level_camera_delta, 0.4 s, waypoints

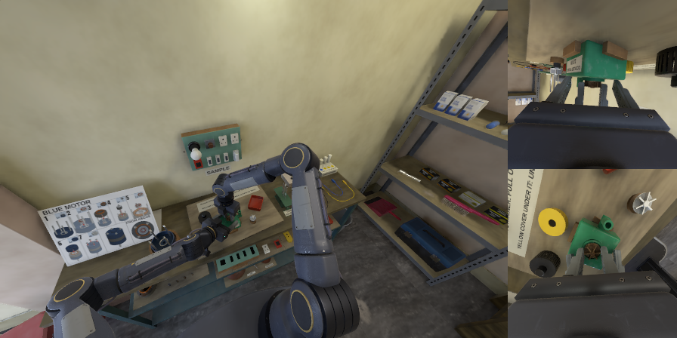R -118 709 447, 0 100 0, 87 0 -50, 30. L -122 716 436, 43 45 78, -88 0 48, 76. Base. Camera 1497, 0 67 74, 100 0 0

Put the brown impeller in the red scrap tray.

R500463501500499500494 L499509500496499502500
